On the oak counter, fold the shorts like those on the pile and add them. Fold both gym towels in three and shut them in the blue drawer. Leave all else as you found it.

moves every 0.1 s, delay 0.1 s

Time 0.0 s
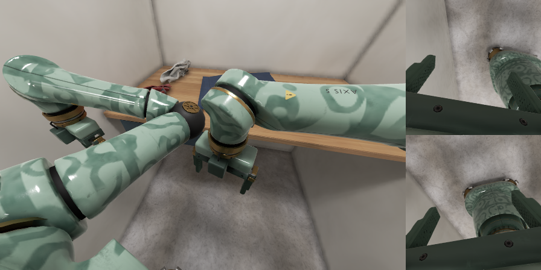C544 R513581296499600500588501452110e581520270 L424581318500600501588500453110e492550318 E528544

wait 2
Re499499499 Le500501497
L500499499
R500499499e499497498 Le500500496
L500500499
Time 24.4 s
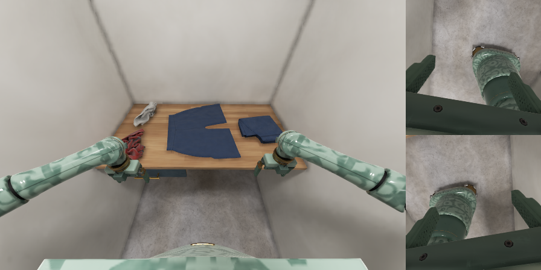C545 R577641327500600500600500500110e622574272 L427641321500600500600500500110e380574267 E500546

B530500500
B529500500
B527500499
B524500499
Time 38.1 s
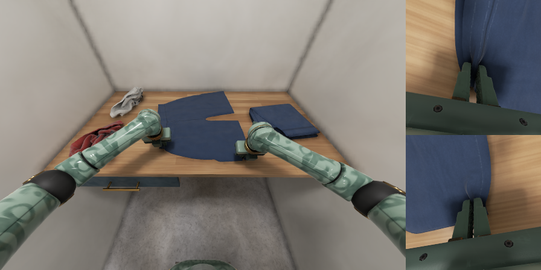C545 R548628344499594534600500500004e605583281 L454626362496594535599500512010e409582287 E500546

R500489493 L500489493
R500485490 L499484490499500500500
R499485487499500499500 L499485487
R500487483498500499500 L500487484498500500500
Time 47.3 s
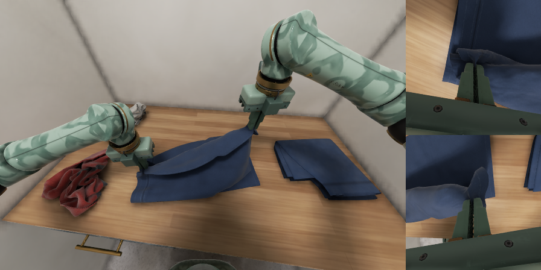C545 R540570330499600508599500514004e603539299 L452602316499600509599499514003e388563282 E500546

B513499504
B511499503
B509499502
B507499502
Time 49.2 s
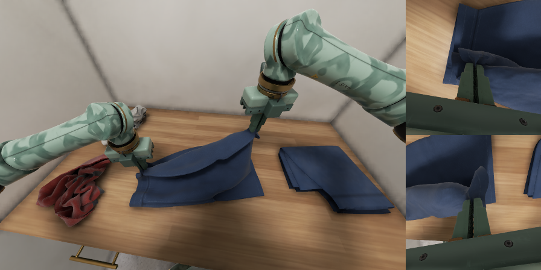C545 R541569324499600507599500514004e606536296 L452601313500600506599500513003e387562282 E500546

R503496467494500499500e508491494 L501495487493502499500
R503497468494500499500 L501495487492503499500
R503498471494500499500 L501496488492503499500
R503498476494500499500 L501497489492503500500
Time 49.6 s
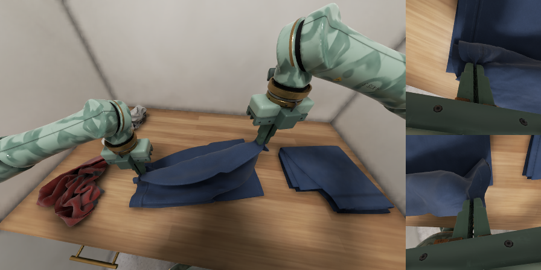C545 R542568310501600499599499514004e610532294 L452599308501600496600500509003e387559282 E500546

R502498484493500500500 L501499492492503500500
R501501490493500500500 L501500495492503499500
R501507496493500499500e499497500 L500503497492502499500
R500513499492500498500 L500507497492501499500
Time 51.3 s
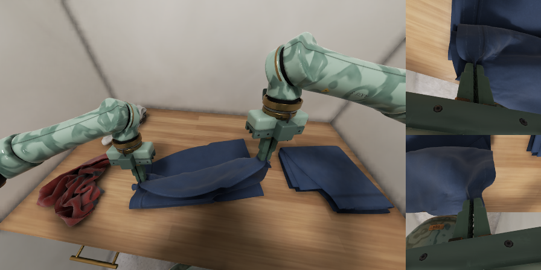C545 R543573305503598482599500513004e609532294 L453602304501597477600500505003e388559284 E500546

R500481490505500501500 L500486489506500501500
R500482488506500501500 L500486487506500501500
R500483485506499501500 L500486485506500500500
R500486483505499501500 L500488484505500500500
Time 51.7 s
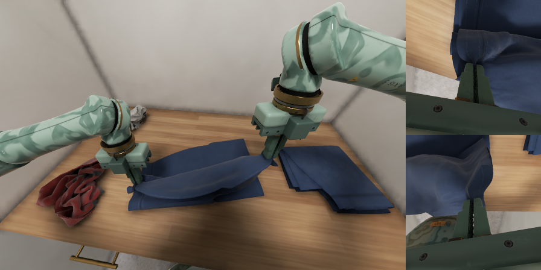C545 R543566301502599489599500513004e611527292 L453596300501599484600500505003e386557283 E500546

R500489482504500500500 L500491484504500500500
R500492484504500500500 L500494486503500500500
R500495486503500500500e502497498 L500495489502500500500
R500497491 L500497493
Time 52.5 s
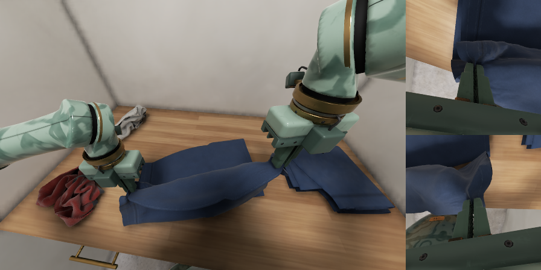C545 R543561293501600496599500513004e612522290 L453592292501600491600500505003e384553281 E500546

hold
hold
R500499499
hold
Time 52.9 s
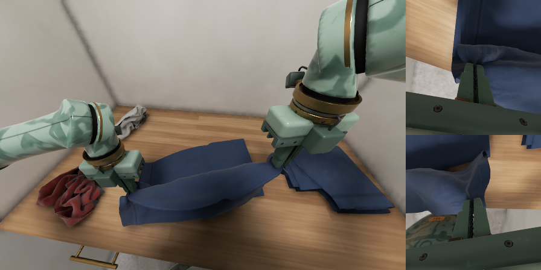C545 R543561293501600496599500513004e612522290 L453592292501600491600500505003e384553281 E500546

hold
hold
hold
hold
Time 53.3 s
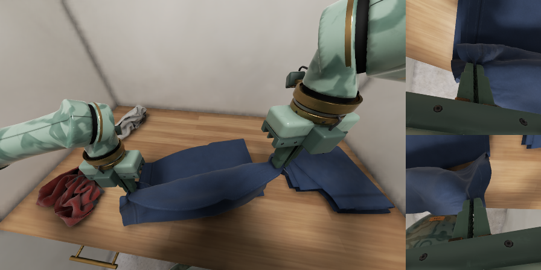C545 R543561293501600496599500513004e612522289 L453592292501600491600500505003e384553281 E500546

hold
hold
hold
hold
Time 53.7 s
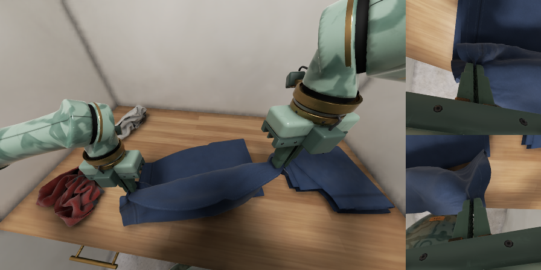C545 R543561293501600496599500513004e612522290 L453592292501600491600500505003e384553281 E500546

hold
hold
hold
hold
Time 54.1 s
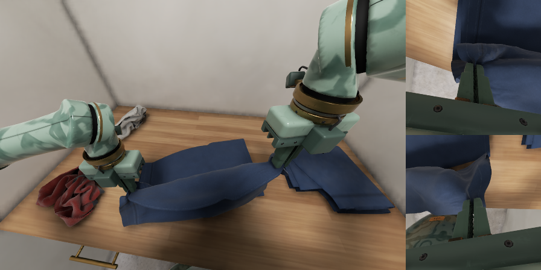C545 R543561293501600496599500513004e612522290 L453592292501600491600500505003e384553281 E500546

hold
hold
hold
hold
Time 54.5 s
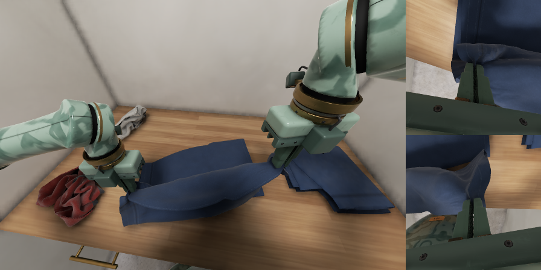C545 R543561293501600496599500513004e612522290 L453592292501600491600500505003e384553281 E500546

hold
hold
hold
hold
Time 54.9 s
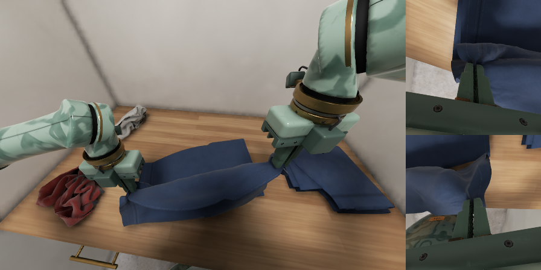C545 R543561293501600496599500513004e612522290 L453592292501600491600500505003e384553281 E500546

hold
hold
hold
hold
R501502490501500501500 L500500495501500500500
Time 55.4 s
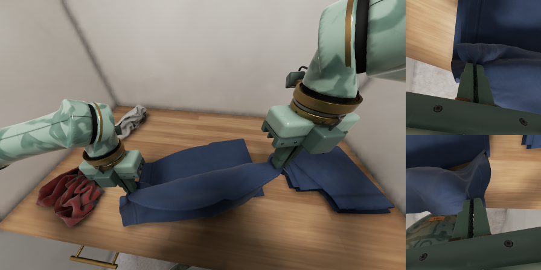C545 R543561293501600496599500513004e612522290 L453592292501600491600500505003e384553281 E500546

R501504482502500501500 L500500491502500501500
R501505480 L501501490502500501500
R500505484502499500500 L501501493502500500500
R500506490 L500502496
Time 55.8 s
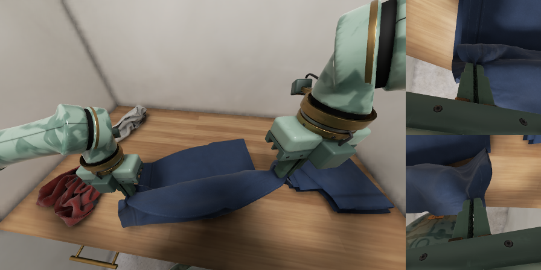C545 R543563287500600498599500513004e614522289 L453593290500600493600501505003e383553281 E500546

R500507496 L499503498501500500500
R500508503 L500504502500501500500
R500508510499500500500 L500505506499501500500
R500508517498500500500 L500506510498500500500
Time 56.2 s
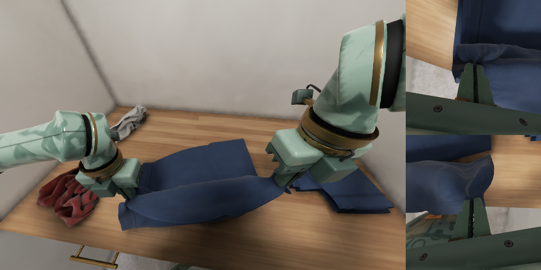C545 R543566286500600499599500514004e614525289 L453594290500600493600500505003e383554280 E500546

R499509522497500500500 L500506512498500500500e504508501
R499511523497500500500 L500506513497500500500e504509502
R500513523497500499500 L500507513497500500500
R500514522497499499500e496517506 L500507512496500500500
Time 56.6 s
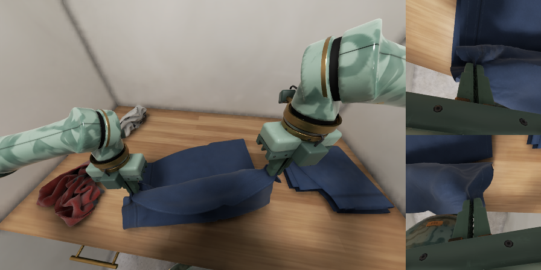C545 R542570294500600495599501514004e613529290 L453597294500600490600500505003e384557281 E500546

R499514521497499500500e494518506 L499507512496501500500
R499516520497499500500 L499507512495501500500
R499517521497499500500 L500507512495501500500
R499518522497499499500 L500507512495500499500
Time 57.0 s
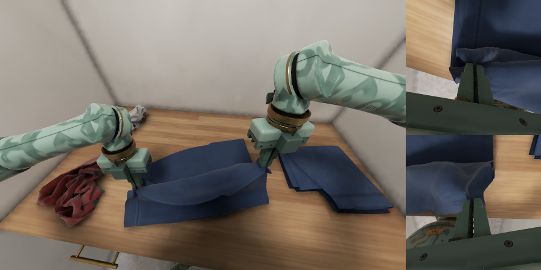C545 R542578304501599489599500515004e610537294 L453601300500598482600501504003e387559283 E500546

R500519523497500499500 L500508512495500499500
R500519522497500499500 L500508512495501500500
R499519522496499500500 L500508511495501500500
R499519522496499500500 L500508512495501500500
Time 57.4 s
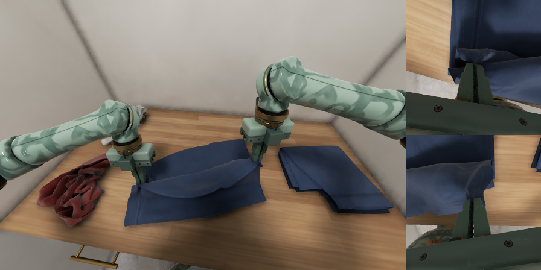C545 R542586314503599483599500515004e607543296 L453604305500597475600501503003e390561285 E500546

R499519522497500500500e488517506 L500508511495501500500
R499519521497500499500e488517506 L500508511496501500500
R499518521497500499500 L500509510496500500500
R499517520497500500500 L499509510496500500500
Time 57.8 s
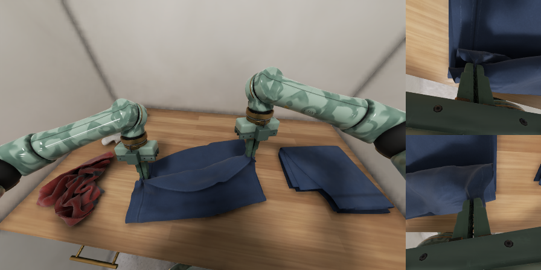C545 R542594322503597478599500515004e603548298 L453607310500595468600501502003e393562287 E500546

R499517519498500500500 L500508509496500499500
R499517518498500500500 L500507508496501499500
R499516518498500499500 L500507508496501500500
R499514517498500499500 L500506508497500500500
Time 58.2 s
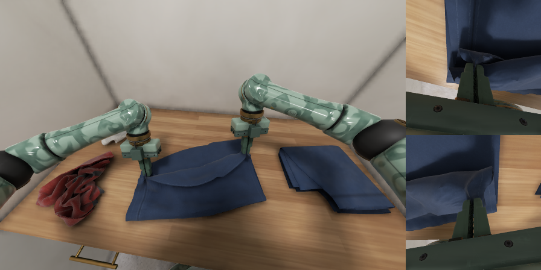C545 R542601330504596473599501515004e597553300 L453611314501593462600500502003e396564289 E500546

R500514516498500500500 L500506507497500500500
R500513515 L500505506
R499512515499500500500 L500505506498500500500e508505502
R499511514 L499505506498500500500e508505502
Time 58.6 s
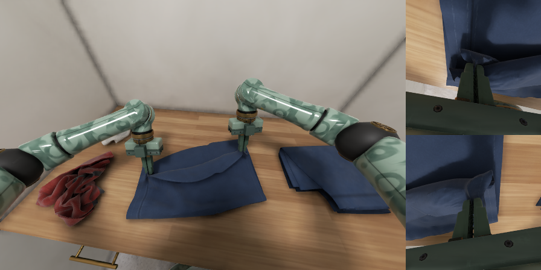C545 R541608338504595470599501515004e589557303 L453614317500591458600500501003e400565291 E500546

R499510513499499500500 L500505505498500500500e507504503
R500510513 L500504505
R500509512499500499500 L500503505499501500500
R500509512 L500503505498500500500
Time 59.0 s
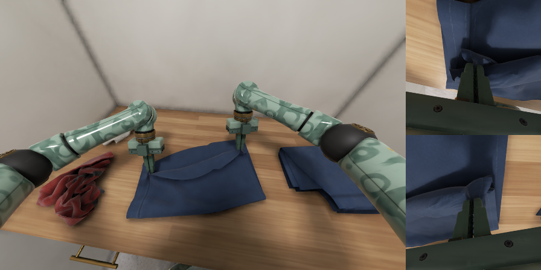C545 R541613343504594467599501516004e582559304 L452616320500589455600500502002e402567292 E500546

R500508510 L500503504
R500505506500500500500 L500502502
R500501502
hold
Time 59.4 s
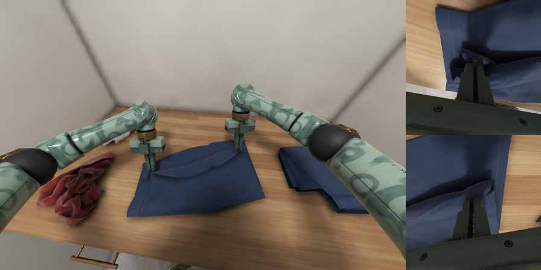C545 R541616347505594466599500515004e578560305 L452618321500589454600501502002e404567293 E500546

hold
R500502503 L500501502499501500500
R501505506 L500503504498501500500
R501508508 L500505506497500500500
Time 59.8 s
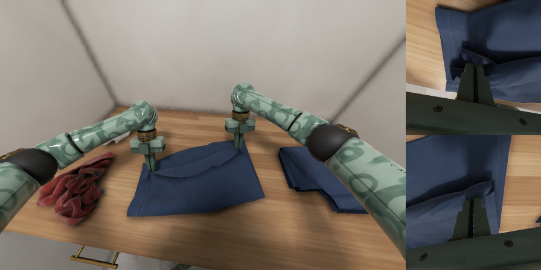C545 R541616348505594466599500515004e578560305 L452618322500588453600501501002e404567293 E500546

R501510509 L499506508497500500500
R501511510 L500506509497500499500e510498506
R502510511 L500506508498501499500e510497507
R501508510 L500505507498500500500
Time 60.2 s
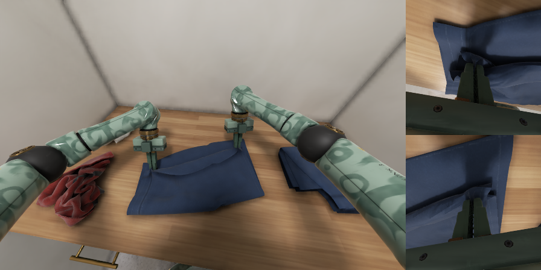C545 R542621352505594466599500515004e569561306 L452621325501586449600500501002e409567296 E500546

R501507507 L500504505498500500500
R501504504 L500502503
hold
R500499500
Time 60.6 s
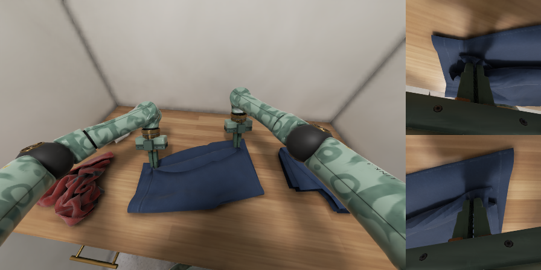C545 R542624354505594466599500515004e565561306 L452622327501584446600500501002e411567297 E500546

hold
hold
R500499500500500500540 L500500500500500500540
R500499500500500500540 L500500500500500500540
R500500499500500500538 L500499499500500500528
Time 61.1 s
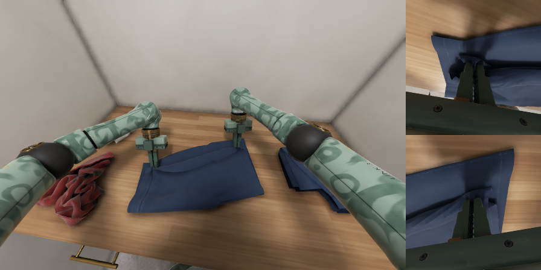C545 R542624354505594466599500515007e565561306 L452622327501585447600500501017e411567297 E500546

R500500499 L500499499
hold
hold
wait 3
R501494505504500501500 L499495506504500500500
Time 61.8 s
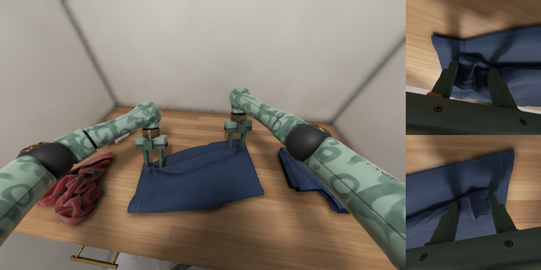C545 R542624354505594466599500515045e565561306 L452622327501585447600500501045e411567297 E500546

R502489510507500501500 L498490512507500500500
R502484510509500501500 L497484512510500500500
R501481507509500501500 L497481509512500501500
R501476504509500502500e524499498 L498477505513500501500
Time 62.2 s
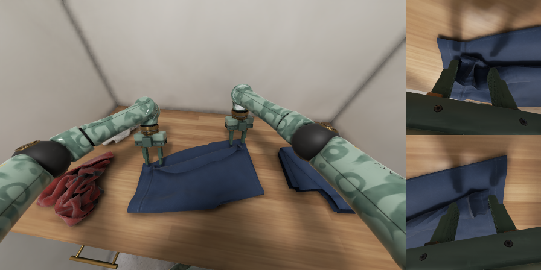C545 R543619358504597476599500515045e573559306 L451618331500590456600500501045e408564296 E500546

R501473502508500502500 L499473504513500500500
R502473500508500501500 L499473503512500500500
R502473499507500501500 L498474502512500500500
R502477499506500501500 L499477501510500500500
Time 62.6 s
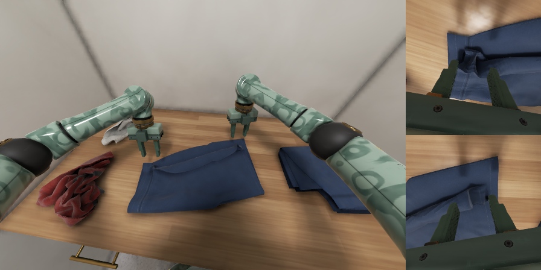C545 R543608359502599488599500515045e582557305 L451607333500596473600500501045e401559294 E500546

R502481499505500501500 L499481500508500500500
R502489499 L500489500e496498498
R501496499
hold
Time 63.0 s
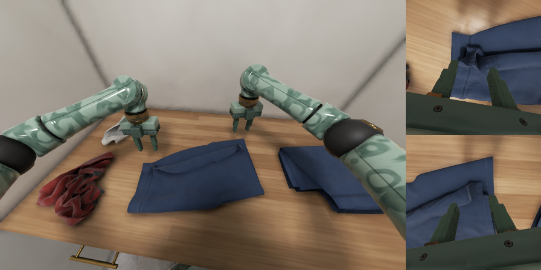C545 R544602359501600494599500515045e586555304 L451600334500599483600500501045e399558293 E500546

hold
R497500493500499500525 L508500494501498500525
R494501485501499500500 L517501489502497500500
R492503480502498501500 L523503485503497500500
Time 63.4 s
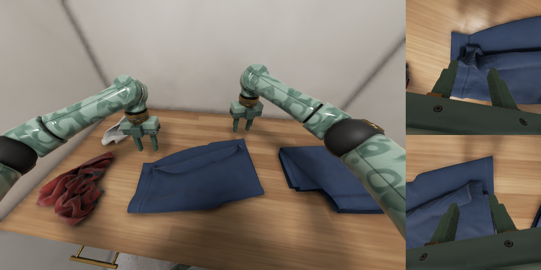C545 R543602357501600494599500516068e587556303 L453601332500599484600500503068e399558293 E500546

R491505478502498501500 L526505484503496500500
R490509476502498500500 L528508482504495500500
R488512474502497500500 L529510481504494500500e510511503
R488514472502497501500 L529513480504494500500e512514502
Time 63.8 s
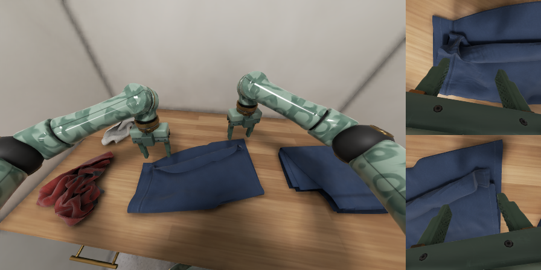C545 R540604349501600497598500518070e591558302 L462603327501599488600500508070e401559294 E500546

R487516472502497501500 L528516481504494500500e513514502
R488519473 L525518482504494501500e513515501
R487522475500498500500 L522521484504494501500e512516500
R487522480500498500500 L518522486504495500500e511517498
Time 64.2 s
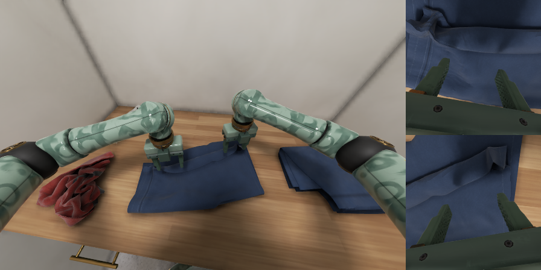C545 R534612337500600500597500522070e594565298 L475611318500600495598501518070e408567295 E500546

R488522482500498500500 L515522488503495500500
R490521485 L511520490503496500500
R491518488500499501500 L509518492502497500500
R494511493 L505511495501498500500
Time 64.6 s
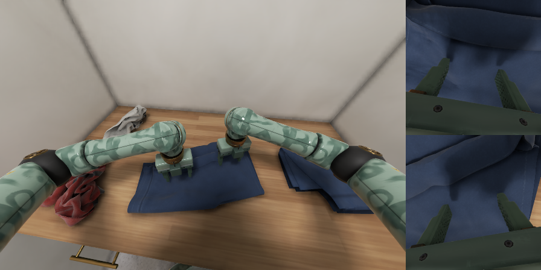C545 R529622330500600500597500525070e593571296 L481620314500600500597500524070e411573294 E500546

hold
hold
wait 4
R500500499 L500500500
R500501499 L500501500
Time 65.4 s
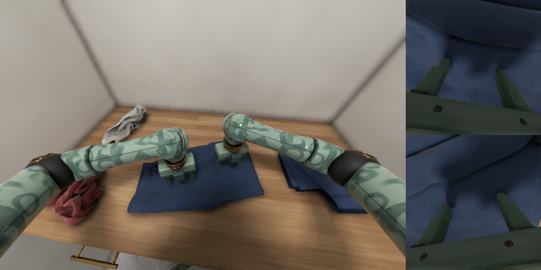C545 R528624329500600500597500525070e592572295 L482622313500600500597500525070e412574294 E500546

hold
R500501500 L500501499
R500501500
R500501500
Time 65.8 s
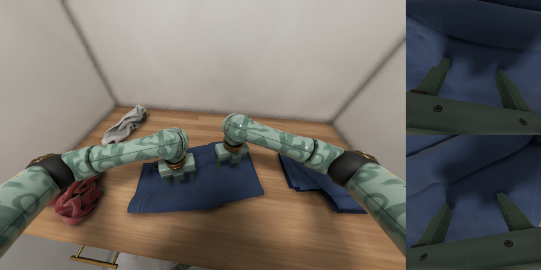C545 R528624329500600500597500525070e592573295 L482623313500600500597500525070e412574294 E500546

L500500500
R500501499 L500501500
hold
R500501500 L500501499
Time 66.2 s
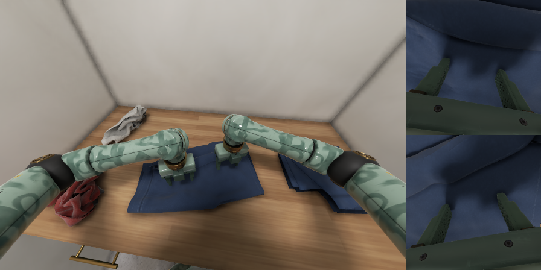C545 R528625329499600500597500525070e592573295 L482623313500600500597500525070e412574294 E500546

hold
R500501500 L500501499
hold
R500500499 L500500500
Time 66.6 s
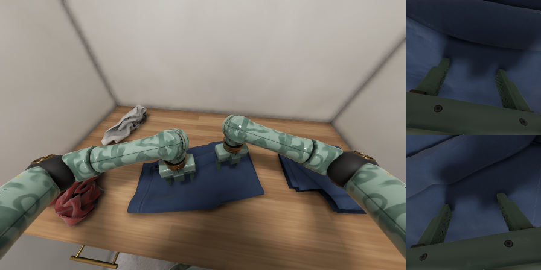C545 R528625329500600500597500525070e592573295 L482624313500600500597500525070e412575293 E500546

hold
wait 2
R500501500 L500501499
R500503500 L500503499
R500503499 L500503499
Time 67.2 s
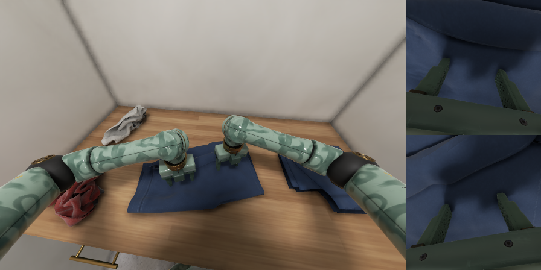C545 R528626329500600500597500525070e592573295 L482624313500600500597500525070e412575293 E500546

L500502500
R500501499
R500501500
R500501500
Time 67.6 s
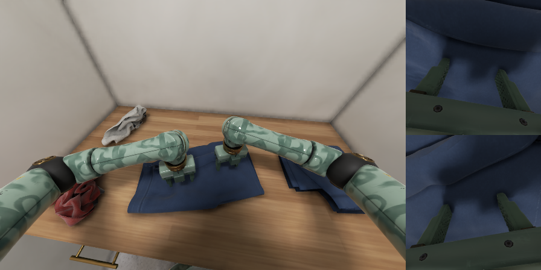C545 R528627329500600500597500525070e592574295 L482625313500600500597500525070e412576293 E500546

hold
R500501499 L500500499
L500501499
R500501500
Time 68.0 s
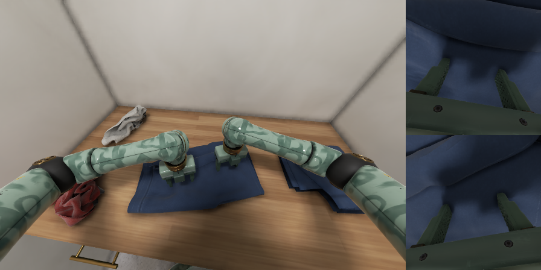C545 R528627329500600500597500525070e592574294 L482625313500600500597500525070e412576293 E500546

L500501500
R500501499
L500501500
hold
